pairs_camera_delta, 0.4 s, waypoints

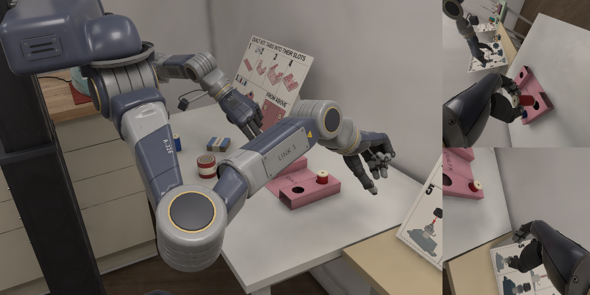R 317 67 843, 52 82 23, 50 -51 70, 39, tips 15 20 124, 23 74 126, 6 74 125, -10 41 65, -21 39 60. L 86 -25 1112, 50 65 57, -44 -38 82, 22, tips 15 -29 123, 24 -66 125, 6 -66 124, -10 -42 56, -22 -42 51. Base. Camera 1391, -10 -88 -46

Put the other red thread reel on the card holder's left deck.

R: position x=+0 y=+0 z=+0 grip=-1 thumb thumb_x=+0 thumb_y=+0 thumb_z=+0 index index_x=+0 index_y=+0 index_z=+0 middle middle_x=+0 middle_y=+0 middle_z=+0 ring ring_x=+0 ring_y=+0 ring_z=+0 little little_x=+0 little_y=+0 little_z=+0 | L: position x=+38 y=+14 z=+24 rotation rx=-0.3 ry=-5.2 rz=-3.5 grip=-15 thumb thumb_x=+1 thumb_y=-10 thumb_z=-3 index index_x=-1 index_y=+7 index_z=-2 middle middle_x=+0 middle_y=+5 middle_z=-2 ring ring_x=+0 ring_y=+0 ring_z=+0 little little_x=+1 little_y=+0 little_z=+0 | base forward=+0 left=+0 turn_left=+0.0
